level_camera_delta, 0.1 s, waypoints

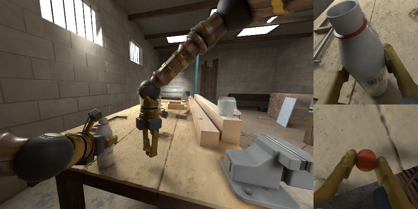R -23 221 363, 0 100 0, 54 0 -84, 32. L -185 188 365, 0 34 94, 100 0 0, 52. Camera 277, 0 16 99, 100 -1 0

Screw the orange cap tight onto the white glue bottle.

R491411501499462499491 L499500500500500500492
